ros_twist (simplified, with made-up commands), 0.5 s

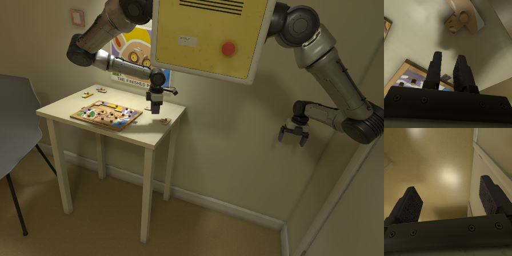R 325 -442 807, 0 0 -100, 0 -100 0, 94. L 289 247 823, 0 0 -100, -88 -48 0, 22. Base. Camera -719 -86 1340, 87 11 -49, 21 -97 14

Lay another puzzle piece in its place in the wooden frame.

right_twist: {linear: {x: 0.000, y: 0.000, z: 0.000}, angular: {x: 0.00, y: 0.00, z: 0.00}}
right_gripper: {position: 0.094}
left_twist: {linear: {x: 0.032, y: -0.103, z: -0.031}, angular: {x: 0.00, y: 0.00, z: -0.71}}
left_gripper: {position: 0.022}
cmd_vel: {linear: {x: 0.000, y: 0.000}, angular: {z: 0.000}}
